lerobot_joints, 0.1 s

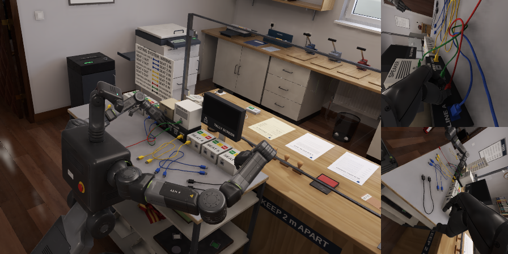R joints 104 68 -79 75 123 -87 -84, 505 -400 1073, 35 0 -94, 0 100 0, 20, tips 15 22 125, 15 71 126, 7 44 75, -10 40 66, -21 39 60. L joints 64 42 -30 53 93 -76 -113, 654 367 909, 62 -5 -78, 5 100 -2, 0, tips 18 -41 123, 16 -61 127, 7 -45 63, -11 -43 56, -22 -41 51. Torso joints 250. Base. Camera -513 -1056 1941, 62 62 -49, 74 -67 9
{"right_j1.pos": 104.3, "right_j2.pos": 68.2, "right_j3.pos": -78.6, "right_j4.pos": 75.5, "right_j5.pos": 122.7, "right_j6.pos": -86.5, "right_j7.pos": -84.1, "right_grip.pos": 21, "right_thumb_x.pos": 15.0, "right_thumb_y.pos": 22.1, "right_thumb_z.pos": 124.8, "right_index_x.pos": 15.4, "right_index_y.pos": 71.4, "right_index_z.pos": 125.7, "right_middle_x.pos": 6.6, "right_middle_y.pos": 43.7, "right_middle_z.pos": 74.6, "right_ring_x.pos": -9.7, "right_ring_y.pos": 40.2, "right_ring_z.pos": 65.8, "right_little_x.pos": -21.1, "right_little_y.pos": 38.9, "right_little_z.pos": 59.7, "left_j1.pos": 63.7, "left_j2.pos": 41.8, "left_j3.pos": -30.2, "left_j4.pos": 52.7, "left_j5.pos": 93.4, "left_j6.pos": -75.9, "left_j7.pos": -112.7, "left_grip.pos": 0, "left_thumb_x.pos": 18.4, "left_thumb_y.pos": -40.7, "left_thumb_z.pos": 123.3, "left_index_x.pos": 16.0, "left_index_y.pos": -60.6, "left_index_z.pos": 127.0, "left_middle_x.pos": 6.6, "left_middle_y.pos": -44.9, "left_middle_z.pos": 62.9, "left_ring_x.pos": -10.5, "left_ring_y.pos": -42.7, "left_ring_z.pos": 55.9, "left_little_x.pos": -22.1, "left_little_y.pos": -41.5, "left_little_z.pos": 51.0, "t1.pos": 250.2, "forward.pos": 0.0, "left.pos": 0.0, "turn_left.pos": 0.0}

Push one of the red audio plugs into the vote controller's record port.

{"right_j1.pos": 104.3, "right_j2.pos": 68.0, "right_j3.pos": -78.7, "right_j4.pos": 75.3, "right_j5.pos": 122.7, "right_j6.pos": -86.5, "right_j7.pos": -84.1, "right_grip.pos": 21, "right_thumb_x.pos": 14.9, "right_thumb_y.pos": 21.6, "right_thumb_z.pos": 124.7, "right_index_x.pos": 15.4, "right_index_y.pos": 71.1, "right_index_z.pos": 125.7, "right_middle_x.pos": 6.6, "right_middle_y.pos": 43.8, "right_middle_z.pos": 74.7, "right_ring_x.pos": -9.8, "right_ring_y.pos": 40.2, "right_ring_z.pos": 64.9, "right_little_x.pos": -20.8, "right_little_y.pos": 38.8, "right_little_z.pos": 59.7, "left_j1.pos": 65.1, "left_j2.pos": 40.8, "left_j3.pos": -30.4, "left_j4.pos": 49.6, "left_j5.pos": 92.8, "left_j6.pos": -75.5, "left_j7.pos": -114.2, "left_grip.pos": 0, "left_thumb_x.pos": 19.2, "left_thumb_y.pos": -70.1, "left_thumb_z.pos": 108.4, "left_index_x.pos": 22.6, "left_index_y.pos": -23.7, "left_index_z.pos": 108.4, "left_middle_x.pos": 6.6, "left_middle_y.pos": -44.4, "left_middle_z.pos": 63.6, "left_ring_x.pos": -10.7, "left_ring_y.pos": -42.9, "left_ring_z.pos": 55.5, "left_little_x.pos": -21.4, "left_little_y.pos": -41.5, "left_little_z.pos": 51.9, "t1.pos": 250.1, "forward.pos": 0.2, "left.pos": 0.0, "turn_left.pos": 0.0}
